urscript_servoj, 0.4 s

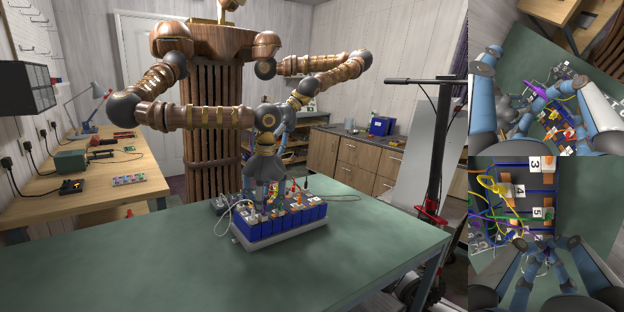R joints 40 72 -94 102 72 -90 108, 661 -133 139, 0 0 -100, 71 -71 0, 5, tips 0 -10 177, 18 -1 178, -2 15 178, -9 0 176. L joints 49 95 -105 131 106 -33 57, 471 -35 292, -12 -69 -71, -98 19 -2, 6, tips 0 13 161, 115 0 177, 0 -13 161, -115 0 177. Torso joints 438. Base. Camera 1189 -501 529, -84 42 -33, 45 90 1
servoj([0.6997, 1.2577, -1.6375, 1.7857, 1.2489, -1.5692, 1.8791]) # right
rq_move(248) # right
set_thumb([0.000, -0.010, 0.177]) # right
set_index([0.018, -0.001, 0.178]) # right
set_middle([-0.002, 0.015, 0.178]) # right
set_ring([-0.009, 0.000, 0.176]) # right
servoj([0.8480, 1.6632, -1.8384, 2.2834, 1.8507, -0.5838, 0.9937]) # left
rq_move(247) # left
set_thumb([0.000, 0.013, 0.161]) # left
set_index([0.115, 0.000, 0.177]) # left
set_middle([0.000, -0.013, 0.161]) # left
set_ring([-0.115, 0.000, 0.177]) # left
set_torso([0.438])
set_base([0.000, 0.000, 0.0000])

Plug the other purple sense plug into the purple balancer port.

servoj([0.6993, 1.2725, -1.6121, 1.7999, 1.2686, -1.5935, 1.8857]) # right
rq_move(212) # right
set_thumb([0.000, -0.025, 0.178]) # right
set_index([0.027, 0.000, 0.178]) # right
set_middle([0.000, 0.026, 0.179]) # right
set_ring([-0.027, 0.000, 0.179]) # right
servoj([0.8480, 1.6622, -1.8388, 2.2826, 1.8514, -0.5843, 0.9927]) # left
rq_move(255) # left
set_thumb([0.000, 0.005, 0.155]) # left
set_middle([-0.001, 0.000, 0.151]) # left
set_ring([-0.116, 0.000, 0.177]) # left
set_base([0.000, 0.000, -0.0001])
